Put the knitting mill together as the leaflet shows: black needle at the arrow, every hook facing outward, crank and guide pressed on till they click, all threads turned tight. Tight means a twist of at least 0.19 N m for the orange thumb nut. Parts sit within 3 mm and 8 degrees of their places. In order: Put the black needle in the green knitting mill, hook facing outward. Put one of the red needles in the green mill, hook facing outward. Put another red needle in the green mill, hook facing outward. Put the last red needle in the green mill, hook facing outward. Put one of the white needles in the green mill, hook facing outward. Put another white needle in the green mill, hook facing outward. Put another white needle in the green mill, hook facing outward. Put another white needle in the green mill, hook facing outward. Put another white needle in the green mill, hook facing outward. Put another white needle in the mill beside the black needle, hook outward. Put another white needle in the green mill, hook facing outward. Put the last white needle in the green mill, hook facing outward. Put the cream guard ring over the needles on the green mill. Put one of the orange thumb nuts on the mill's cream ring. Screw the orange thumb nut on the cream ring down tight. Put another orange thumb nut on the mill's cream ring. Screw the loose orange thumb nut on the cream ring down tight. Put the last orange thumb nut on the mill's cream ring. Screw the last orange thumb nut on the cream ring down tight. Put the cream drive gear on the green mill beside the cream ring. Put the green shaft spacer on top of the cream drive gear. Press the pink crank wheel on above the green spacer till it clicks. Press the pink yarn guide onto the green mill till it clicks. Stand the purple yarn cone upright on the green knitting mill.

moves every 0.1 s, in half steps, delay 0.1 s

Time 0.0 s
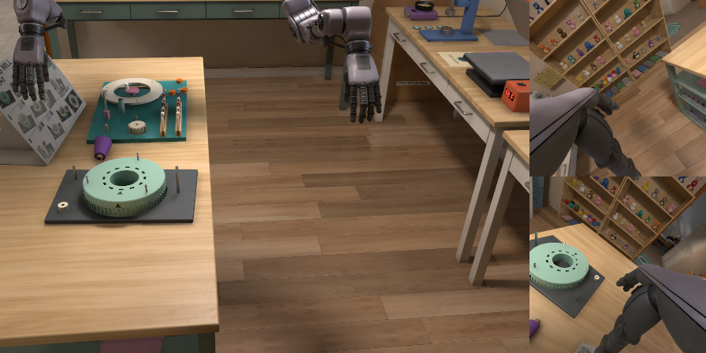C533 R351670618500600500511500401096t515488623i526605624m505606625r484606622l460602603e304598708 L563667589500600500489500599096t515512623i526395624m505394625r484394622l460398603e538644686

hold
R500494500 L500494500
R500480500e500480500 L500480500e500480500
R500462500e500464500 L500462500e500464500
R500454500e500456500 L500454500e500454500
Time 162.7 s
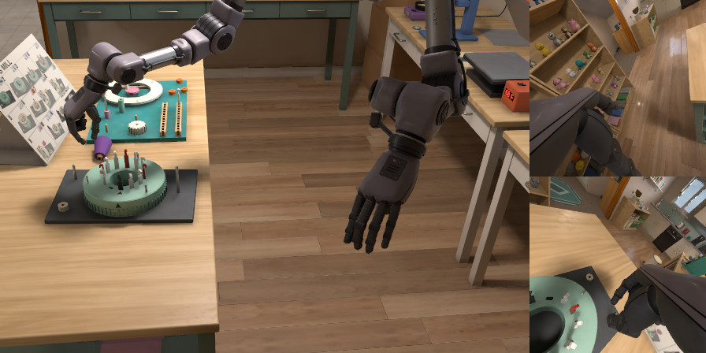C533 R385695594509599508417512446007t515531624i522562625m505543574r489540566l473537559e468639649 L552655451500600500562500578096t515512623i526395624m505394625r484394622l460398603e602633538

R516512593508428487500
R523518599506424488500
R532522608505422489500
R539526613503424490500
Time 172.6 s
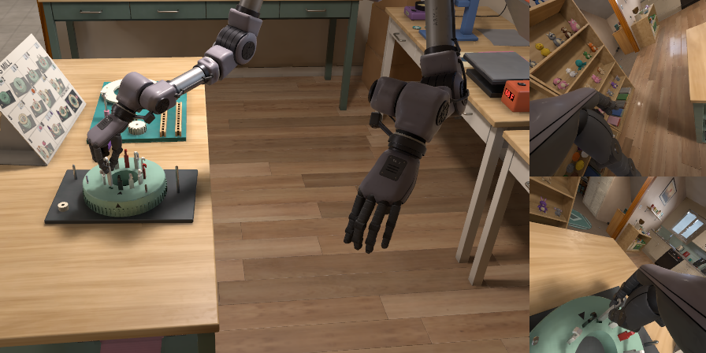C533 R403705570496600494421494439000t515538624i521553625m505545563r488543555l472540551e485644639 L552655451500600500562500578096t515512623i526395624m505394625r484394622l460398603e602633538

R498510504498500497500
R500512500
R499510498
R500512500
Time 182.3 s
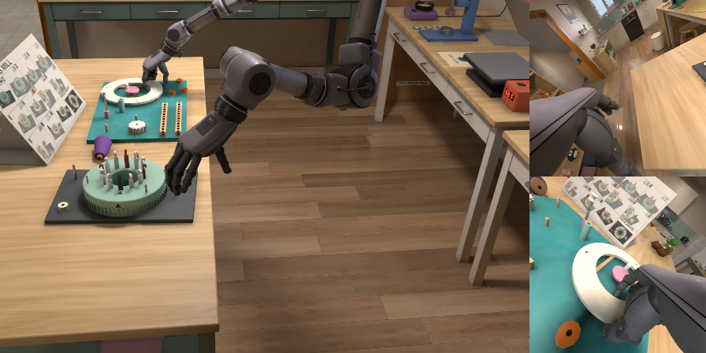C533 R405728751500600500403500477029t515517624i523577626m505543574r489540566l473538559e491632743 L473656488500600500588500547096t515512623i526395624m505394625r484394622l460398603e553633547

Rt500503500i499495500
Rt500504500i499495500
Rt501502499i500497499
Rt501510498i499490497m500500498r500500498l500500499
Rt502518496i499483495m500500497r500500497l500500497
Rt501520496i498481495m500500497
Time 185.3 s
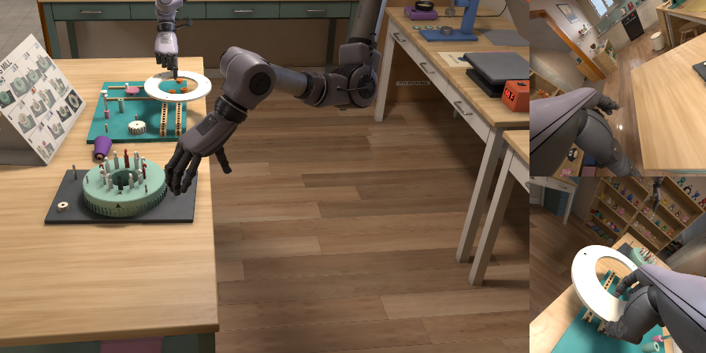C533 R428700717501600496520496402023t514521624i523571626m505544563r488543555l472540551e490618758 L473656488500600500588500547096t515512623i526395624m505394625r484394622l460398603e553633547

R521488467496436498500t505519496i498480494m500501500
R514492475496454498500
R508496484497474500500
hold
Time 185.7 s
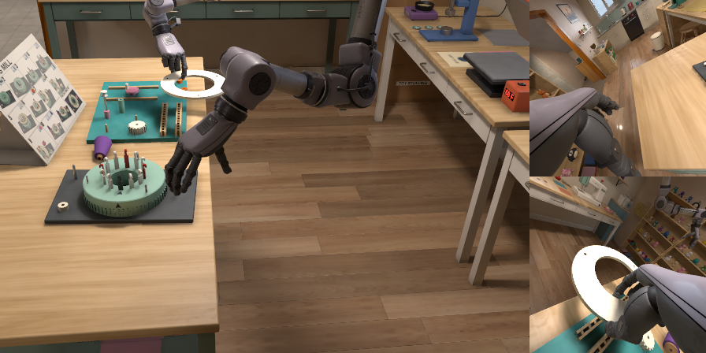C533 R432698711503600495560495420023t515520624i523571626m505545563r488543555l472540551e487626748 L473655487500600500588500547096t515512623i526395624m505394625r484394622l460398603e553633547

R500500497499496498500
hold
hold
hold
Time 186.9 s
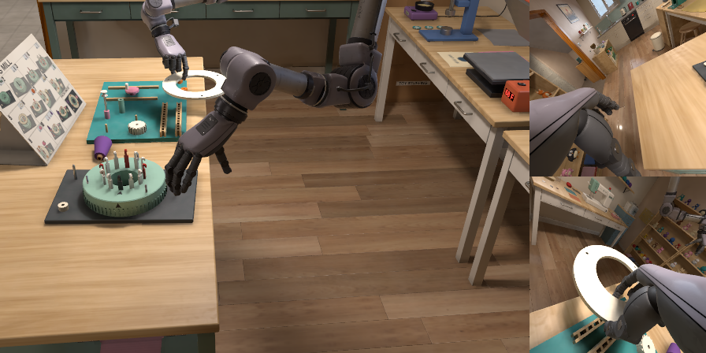C533 R433698709503600495564494424023t515520624i523571626m505545563r488543555l472540551e487628746 L473655488500600500588500547096t515512623i526395624m505394625r484394622l460398603e553633547

B511503514
B522507528
B533511542
Rt502519496 B543514555
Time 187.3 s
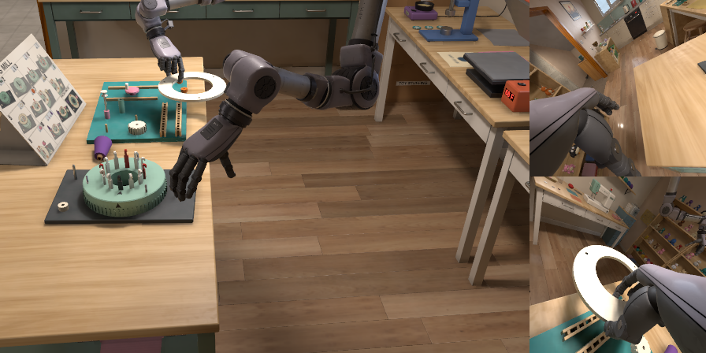C533 R428698702503600495567494426023t515520624i523571626m505545563r488543555l472540551e480628740 L476656482500600500586500551096t515512623i526395624m505394625r484394622l460398603e554633544

B551517566
B556520572
B559521575
B559521575
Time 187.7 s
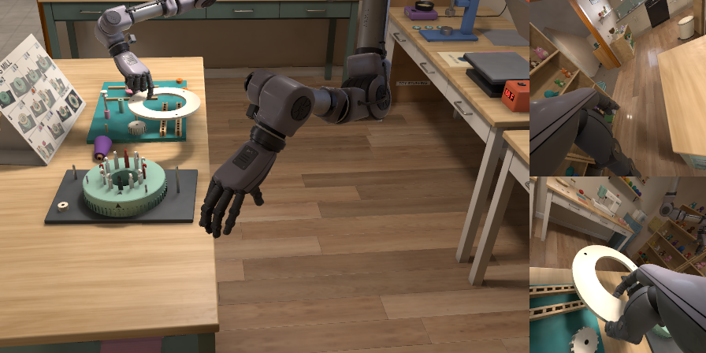C533 R406698662504600496579494439023t514520624i523571626m505545563r488543555l472540551e451628709 L494656454500600500576500565096t515512623i526395624m505394625r484394622l460398603e560633530

B557520573
B552518567
B545515558
B536512546
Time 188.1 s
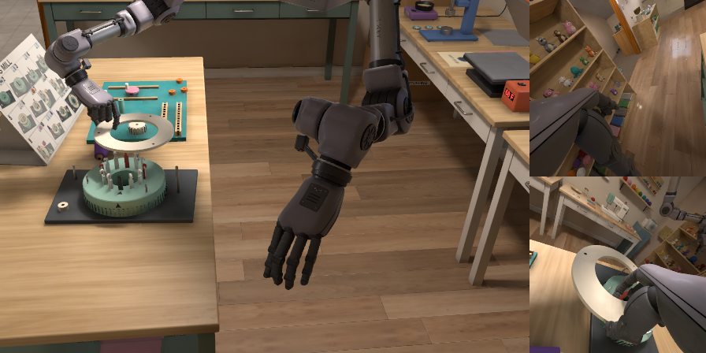C533 R391698611505600497590494457023t514521624i523571626m505545563r488543555l472540551e425628667 L520655426500600500560500580096t515512623i526395624m505394625r484394622l460398603e569633515

B526508534
B514504519
hold
hold
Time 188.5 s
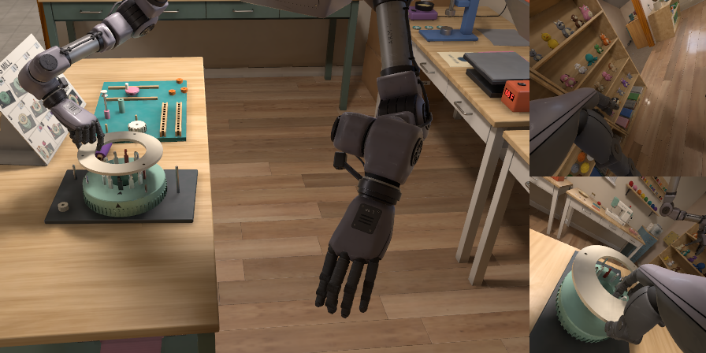C533 R388698585505600497594494467023t514521624i523571626m505545563r488543555l472540551e415628644 L535655415500600500552500586096t515512623i526395624m505394625r484394622l460398603e574633508

hold
hold
hold
Rt505519496
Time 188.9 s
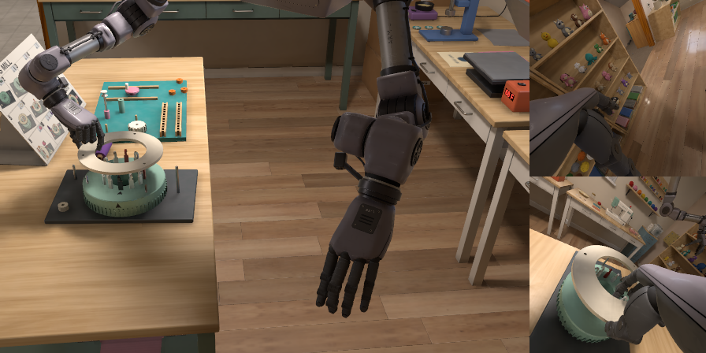C533 R388698586505600497594494467023t514521624i523571626m505545563r488543555l472540551e416628645 L535656416500600500552500586096t515512623i526395624m505394625r484394622l460398603e574633508

hold
hold
R498510501
R500520503
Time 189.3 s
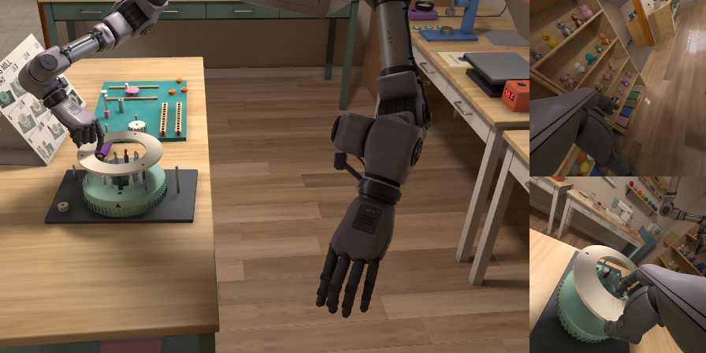C533 R388699586505600497594494467023t516520624i523571626m505545563r488543555l472540551e416628645 L535656416500600500552500586096t515512623i526395624m505394625r484394622l460398603e574633508

R501520502
R500514500
hold
R500502500
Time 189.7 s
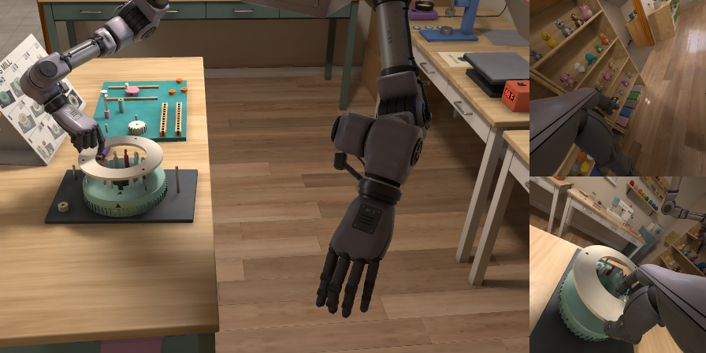C533 R387703586506600497594494467023t516520624i523571626m505545563r488543555l472540551e417630643 L535656416500600500552500586096t515512623i526395624m505394625r484394622l460398603e574633508

hold
Rt502519496
hold
hold
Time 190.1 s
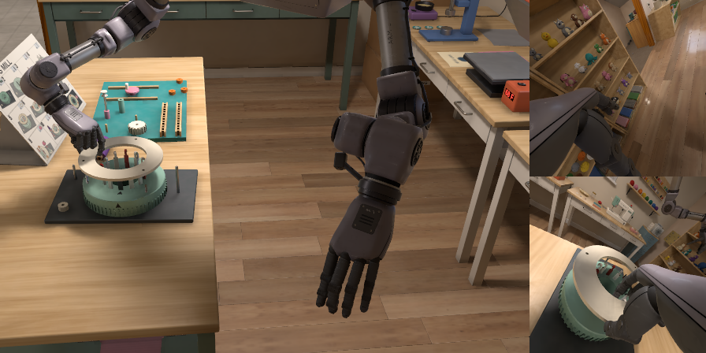C533 R388703586505600497594494467023t515520624i523571626m505545563r488543555l472540551e417630643 L535656416500600500552500586096t515512623i526395624m505394625r484394622l460398603e574633508

hold
hold
hold
R498498501
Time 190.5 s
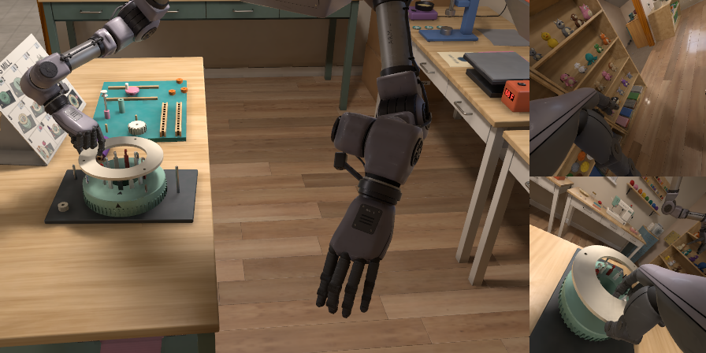C533 R388703586505600497594494467023t514520624i523571626m505545563r488543555l472540551e417630643 L535656416500600500552500586096t515512623i526395624m505394625r484394622l460398603e574633508

hold
hold
hold
R501508502500502497500
R501518502
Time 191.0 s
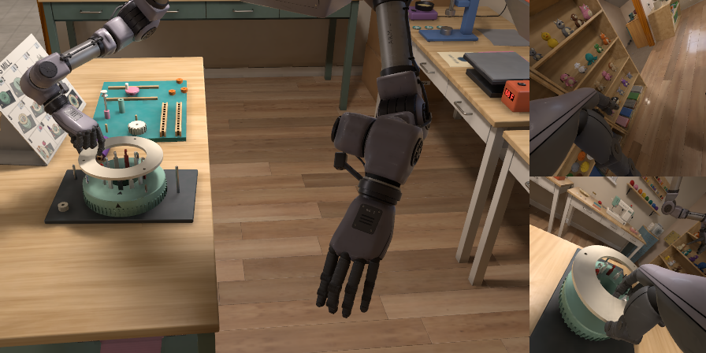C533 R387703587505600497594494467023t514520624i523571626m505545563r488543555l472540551e417630643 L535655416500600500552500586096t515512623i526395624m505394625r484394622l460398603e574633508

R503524500
R500526500
R500526500
R500522500
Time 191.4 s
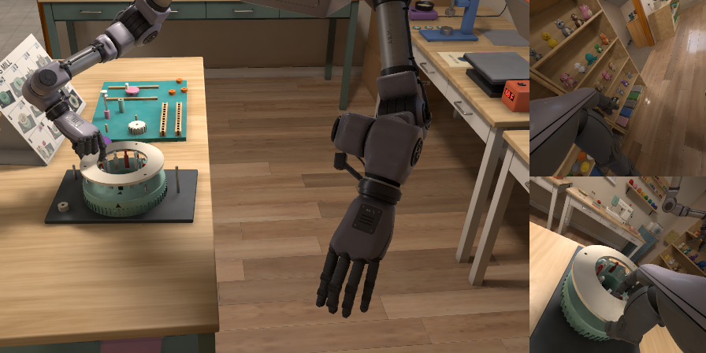C533 R388708587506600497594493466023t514520624i523571626m505545563r488543555l472540551e418632640 L535656416500600500552500586096t515512623i526395624m505394625r484394622l460398603e574633508

R500512500
hold
hold
hold
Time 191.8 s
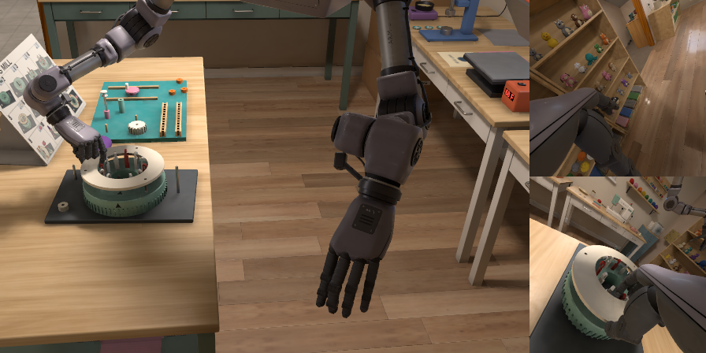C533 R388711587506600497594493466023t514520624i523571626m505545563r488543555l472540551e419633637 L535656416500600500552500586096t515512623i526395624m505394625r484394622l460398603e574633508

hold
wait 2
R500502500
R500506500
R502508499502500499500
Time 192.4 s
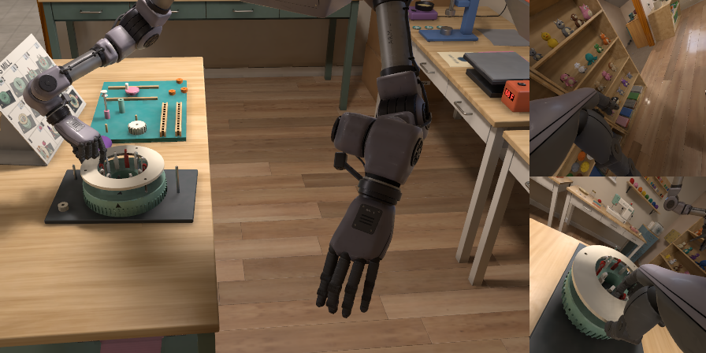C533 R388711587506600497594493466023t514520624i523571626m505545563r488543555l472540551e419633637 L535656416500600500552500586096t515512623i526395624m505394625r484394622l460398603e574633508

R502508499
R500510500
R500510500
R500510500
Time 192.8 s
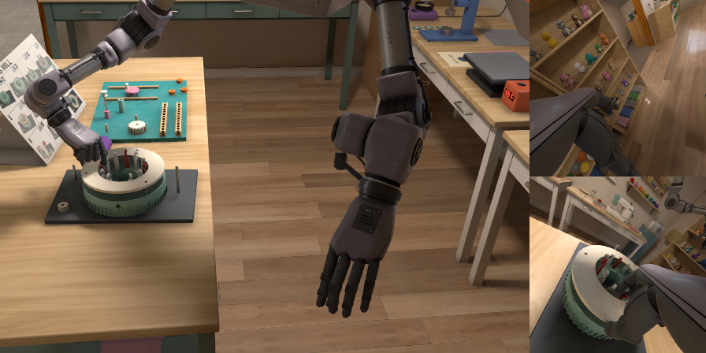C533 R388713587506600498594494466023t514520624i523571626m505545563r488543555l472540551e420634635 L535655416500600500552500586096t515512623i526395624m505394625r484394622l460398603e574633508

R500510500
R500510500
R500510500
R500510500
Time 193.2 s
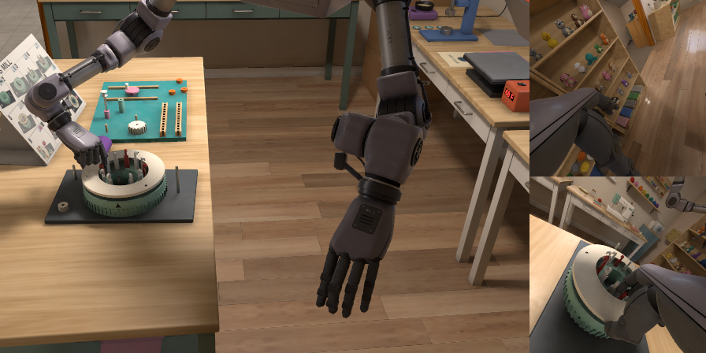C533 R388715587506600498594493466023t515520624i523571626m505545563r488543555l472540551e420635633 L535656416500600500552500586096t515512623i526395624m505394625r484394622l460398603e574633508

R500510500
R500508500
Rt504518496i498479493
hold
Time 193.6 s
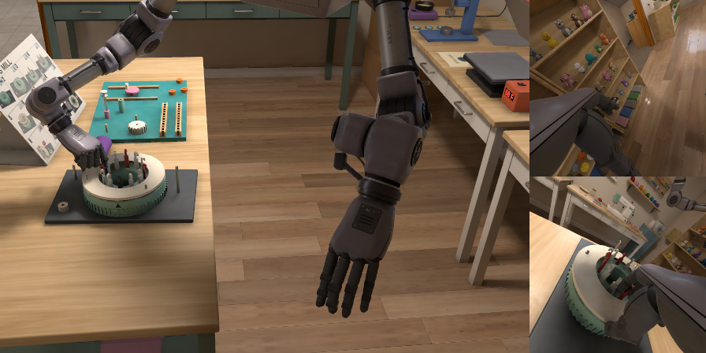C533 R388718587506600498594493466023t515520624i523571626m505545563r488543555l472540551e421636631 L535655416500600500552500586096t515512623i526395624m505394625r484394622l460398603e574633508

hold
hold
R500500500500500500500t502510499i499489498
Rt499500500i500500501
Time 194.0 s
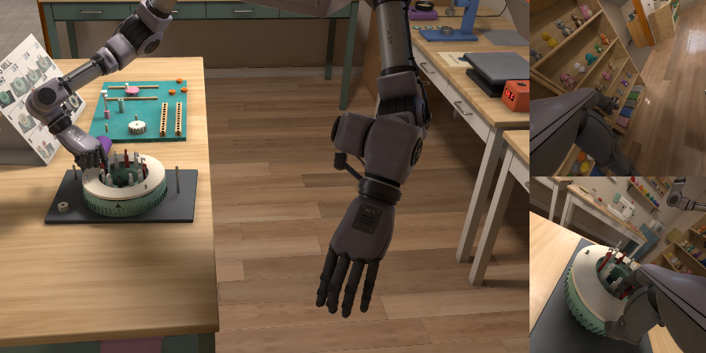C533 R388718587506600498594494466023t515520624i523571626m505545563r488543555l472540551e421636631 L535656416500600500552500586096t515512623i526395624m505394625r484394622l460398603e574633508

Rt500499500i500501500
hold
Rt500499500i500500499
Ri500501500
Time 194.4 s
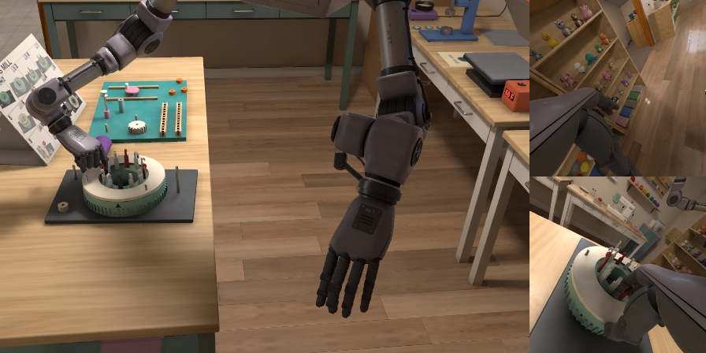C533 R388718587506600498594493466026t514518624i523573626m505545563r488543555l472540551e421636631 L535655416500600500552500586096t515512623i526395624m505394625r484394622l460398603e574633508

Rt500497500i500503500
hold
Rt500499500
hold
R500490500
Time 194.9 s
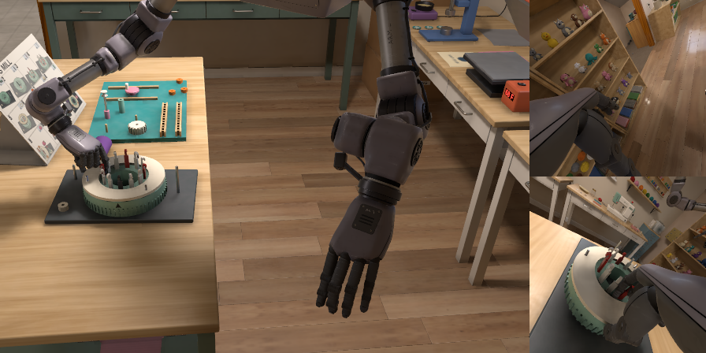C533 R388718587506600498594493466030t514516624i523576626m505545563r488543555l472540551e420636631 L535656416500600500552500586096t515512623i526395624m505394625r484394622l460398603e574633508

R501474502
R501450502
R498430501m500499505r500498505l500499504
R498424501m500500506r500497506
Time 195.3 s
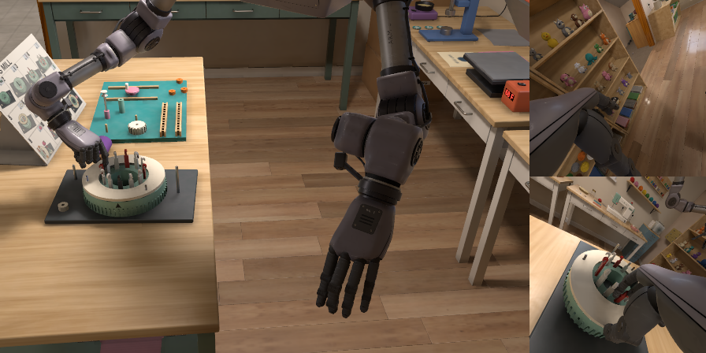C533 R388712587506600498594494466030t514516624i523576626m505545563r488543555l472540551e420634636 L535656416500600500552500586096t515512623i526395624m505394625r484394622l460398603e574633508

R500434500t501500500m500500506r500498507l500499505
R503458500m500500505r500500506l500499504
R502480499m500499505l500499504
R500496500
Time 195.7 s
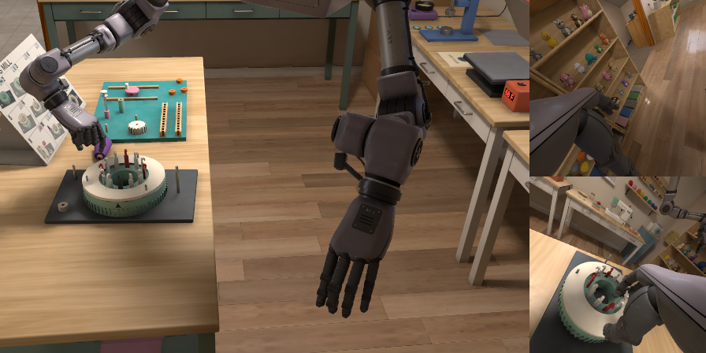C533 R388699587506600498594494466030t515516624i523576626m505545570r489540563l473538557e416628645 L535656416500600500552500586096t515512623i526395624m505394625r484394622l460398603e574633508

Rm500499502r500500501
hold
B500500496
B500501486
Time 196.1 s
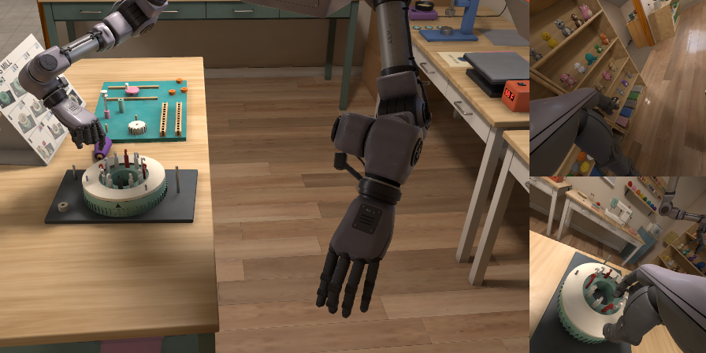C533 R388698587506600498594494466029t515516624i523576626m505543574r489540566l473538559e415628645 L535655416500600500552500586096t515512623i526395624m505394625r484394622l460398603e574633508

B501502472
B502503458
B503504445
B504504435
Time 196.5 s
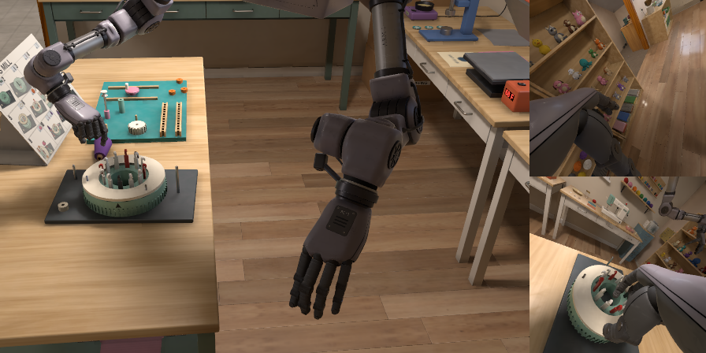C533 R388699596506600498591493459029t515516624i523576626m505543574r489540566l473538559e420628652 L523655414500600500558500582096t515512623i526395624m505394625r484394622l460398603e568633504

B504505427
B504505426
B504505426
B504504429
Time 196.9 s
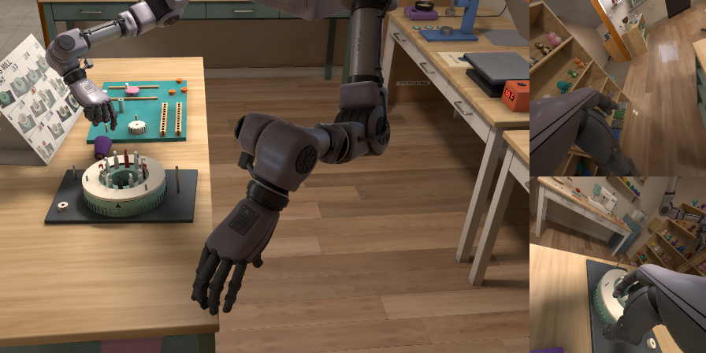C533 R391698620505600496581493442029t515516624i523576626m505543574r489540566l473538559e433627669 L486656416500600500573500568096t515512623i526395624m505394625r484394622l460398603e549633494

B503504434
B503504444
B502503457
B501502472
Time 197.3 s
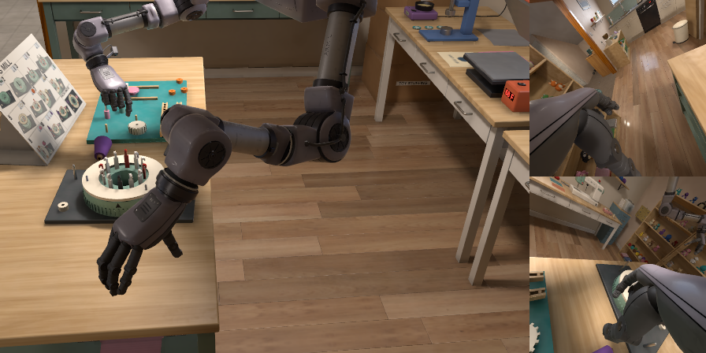C533 R398698643505600495568493427029t515516624i523576626m505543574r489540566l473538559e449627682 L453656424500600500585500553096t515512623i526395624m505394625r484394622l460398603e529633488

B501501487
hold
hold
hold
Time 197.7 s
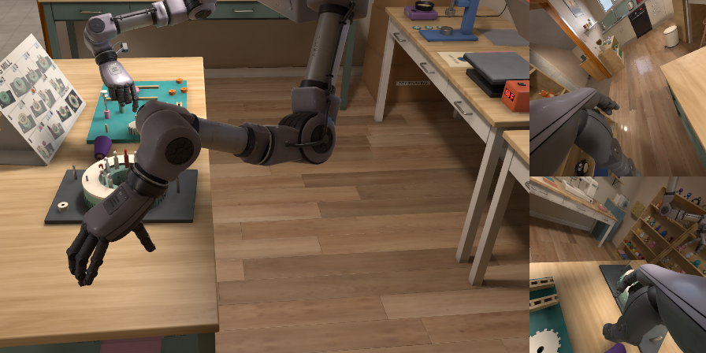C533 R401699648504600495565493424029t515516624i523576626m505543574r489540566l473538559e454627685 L444655427500600500587500549096t515512623i526395624m505394625r484394622l460398603e524633487

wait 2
Ri500501500
Rt500495501i501507501m500500508
Rt500486501i501515501m500508528
Rt500477500i502523500m500535546
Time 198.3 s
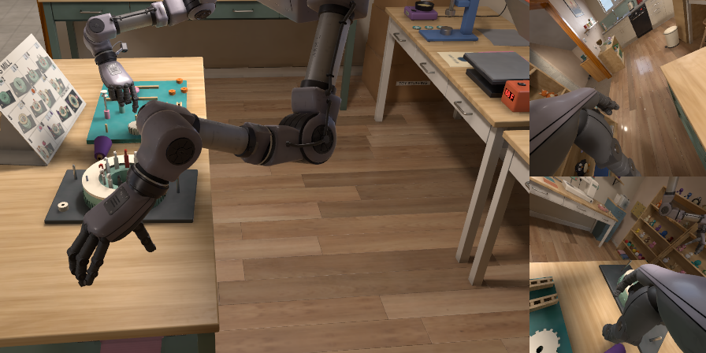C533 R401699648504600495565493424034t515513625i524581627m505543579r489540566l473538559e454628685 L444655427500600500587500549096t515512623i526395624m505394625r484394622l460398603e524633487

Rt500478498i502521498m500557540
Rt500486497i501513497m500547521
Rm500528503
Rm500513499
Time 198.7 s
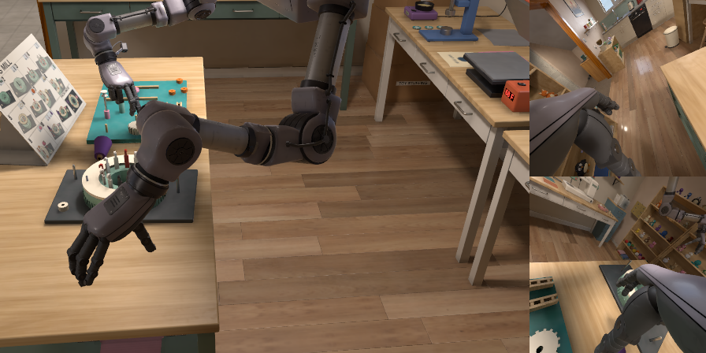C533 R401699648504600495565493424096t515489623i526605625m505597626r489540566l473538559e454628685 L444656427500600500587500549096t515512623i526395624m505394625r484394622l460398603e524633487

hold
hold
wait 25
R502500503501504502500t500502501i500497501m500499501
R506504518510522503500t500510501i499493501m500495500
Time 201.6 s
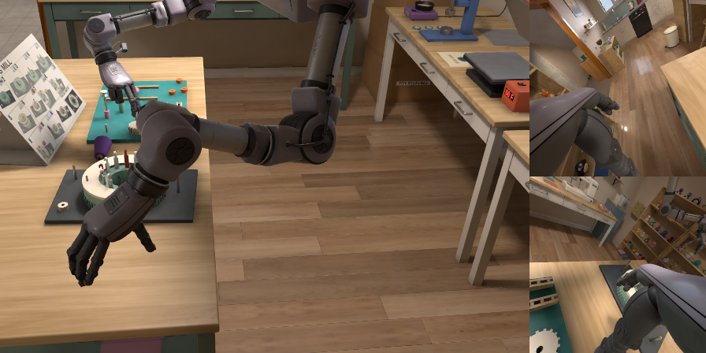C533 R401699648504600495565493424096t515488623i526606624m505606625r489540566l473538559e454628685 L444656427500600500587500549096t515512623i526395624m505394625r484394622l460398603e524633487

R513508538520544507500t500513501i499490501m500492500
R518510551525562511500t500514501i499490500m500490500
R521510556528570514500t500511500i499491500m500489500
R519510553528570514500t500511500i499490500m500489500
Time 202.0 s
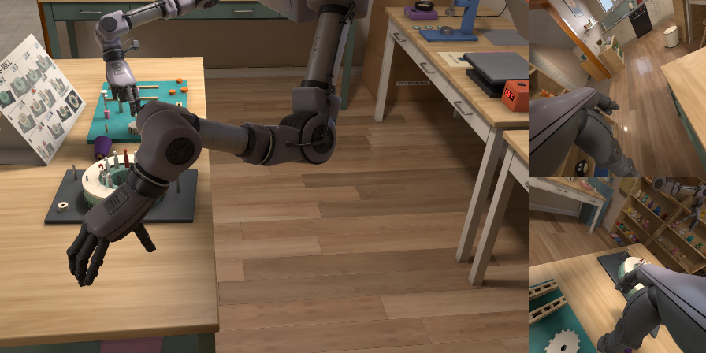C533 R403700655500600507542506409081t515501624i525595626m505598625r489540566l473538559e460620696 L444655427500600500587500549096t515512623i526395624m505394625r484394622l460398603e524633487

R517510547527564513500t500511500i499490500m500489500
R515510544524562512500t500511500i499489500m500489500
R515510541523558511500t500510500i499490500m500489500
R514510539523556511500t500508500i499489500m500489500
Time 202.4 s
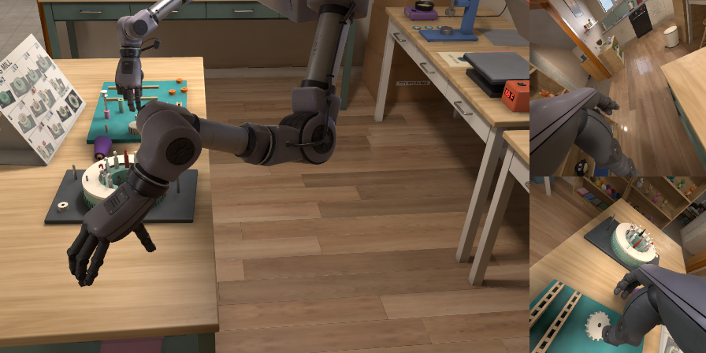C533 R407702666500596527495527404054t515514624i524582626m505584625r489540566l473538559e467607708 L444655427500600500587500549096t515512623i526395624m505394625r484394622l460398603e524633487

R512510541524558512500t500502500i500495500m500495500
R512510543527562513500t500502500i500496500m500495500
R513512548529566513500m500499500
R513512548529568513500t500508499i500495499m500496499r500500498l500500499
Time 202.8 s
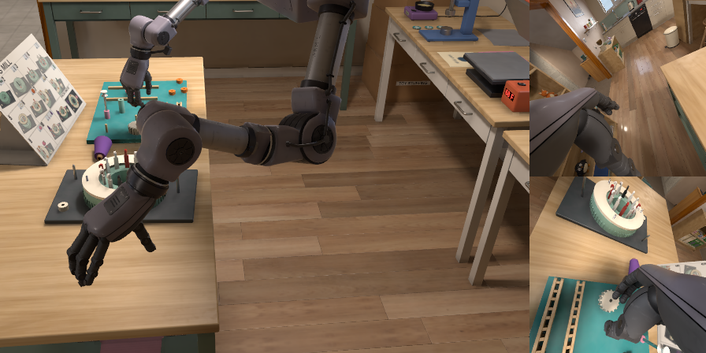C533 R410704676508591542454540421038t515521624i523573626m505574625r489540566l473538559e475607710 L444656427500600500587500549096t515512623i526395624m505394625r484394622l460398603e524633487

R514512552532572514500t500501500i500499500m500498500r500500501l500500501
R511512552532574514500i500501500r500500501l500500501
R511514552533576515500
R514514559529576516500
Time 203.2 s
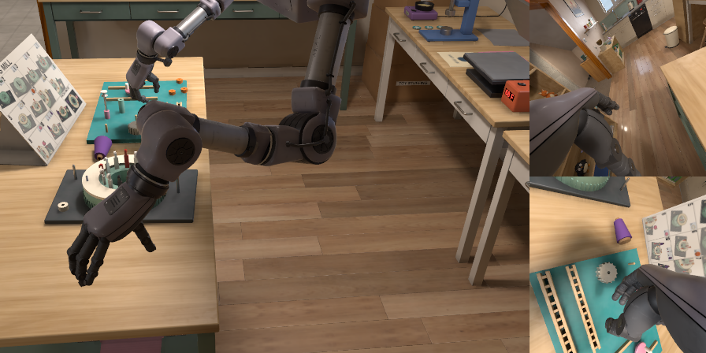C533 R413706686524582552420547463032t515524624i523570625m505571625r489540566l473538560e484617704 L444656427500600500587500549096t515512623i526395624m505394625r484394622l460398603e524633487

R519512566523572518500
R522512578515572524500
R524514584509574528500
R525514588505576531500
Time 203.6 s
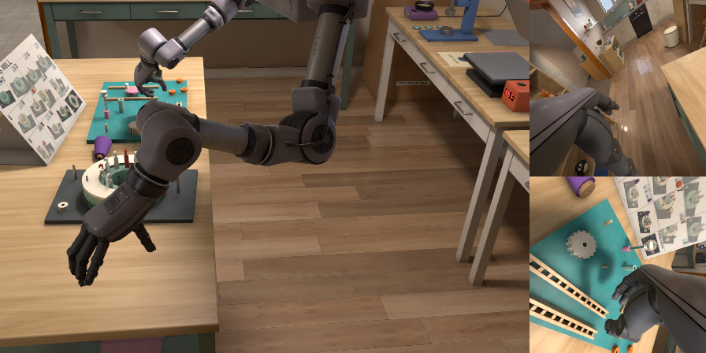C533 R417708699541579546409537517034t515523624i523572625m505571625r489540566l473538560e487622700 L444655426500600500587500549096t515512623i526395624m505394625r484394622l460398603e524633487

R523512582504574532500
R524512577504574532500
R524510577504574532500
R522510571505574531500
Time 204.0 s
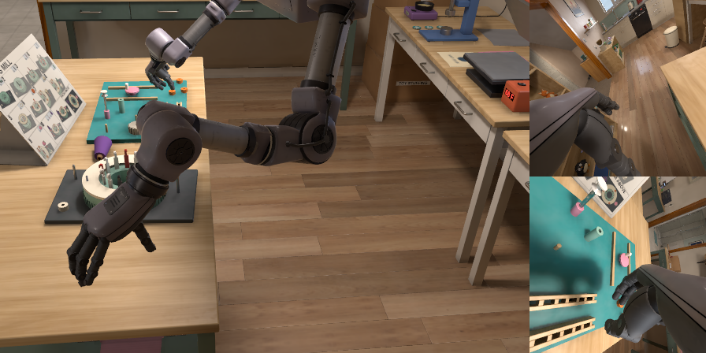C533 R422712716542587525426517565034t515523624i523572625m505571625r489540566l473538560e486617704 L444656427500600500587500549096t515512623i526395624m505394625r484394622l460398603e524633487

R522510571505574531500
R523510568504574532500
R525510568504574532500
R524510567505574531500
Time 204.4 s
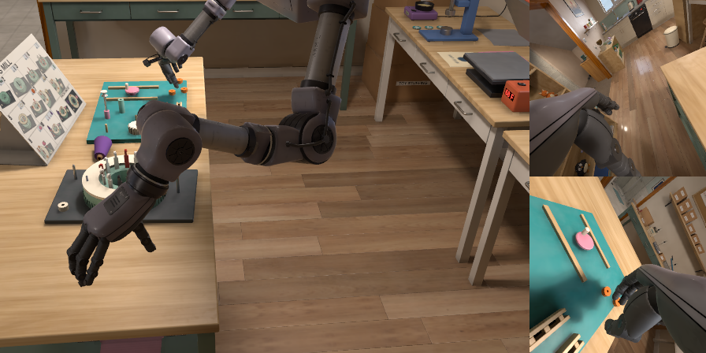C533 R426714731529595508468502595034t515523624i523572625m505571625r489540566l473538560e484614706 L444655426500600500587500549096t515512623i526395624m505394625r484394622l460398603e524633487

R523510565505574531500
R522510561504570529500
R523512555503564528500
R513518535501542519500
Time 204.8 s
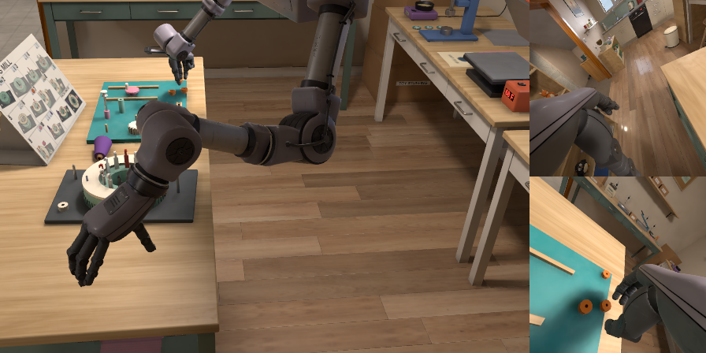C533 R431717744509600500521498598034t515523624i523572625m505571625r489540566l473538560e481613707 L444655427500600500587500549096t515512623i526395624m505394625r484394622l460398603e524633487

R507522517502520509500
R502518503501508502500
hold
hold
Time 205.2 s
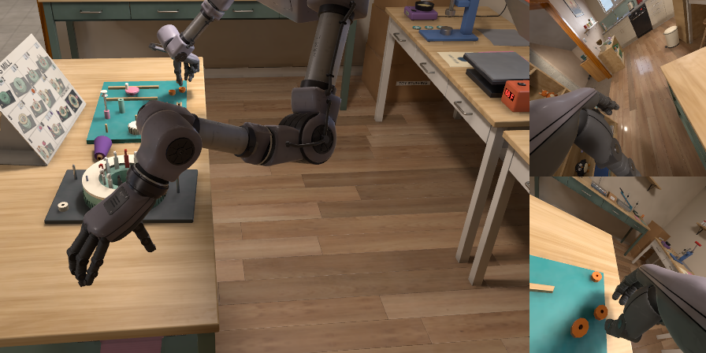C533 R433720749500600500541500591034t515523624i523572625m505571625r489540566l473538560e480617704 L444655426500600500587500549096t515512623i526395624m505394625r484394622l460398603e524633487

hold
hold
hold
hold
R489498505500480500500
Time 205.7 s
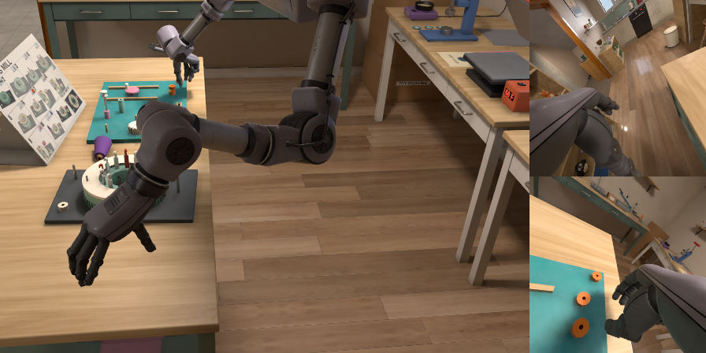C533 R432720749500600500541500591034t515523624i523572625m505571625r489540566l473538560e480617704 L444656427500600500587500549096t515512623i526395624m505394625r484394622l460398603e524633487

R480496510500458500500
R475494513500442500500
R471492514500436500500
R465492516500432500500
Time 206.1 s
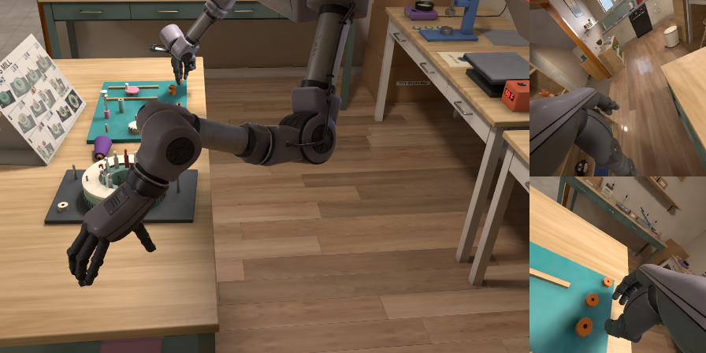C533 R428720751501600500511500599034t515523624i523572625m505571625r489540566l473538560e482616705 L444655427500600500587500549096t515512623i526395624m505394625r484394622l460398603e524633487

R463490517500432503500
R466492515500438503500
R472498513500446500500
R483508507500466500500
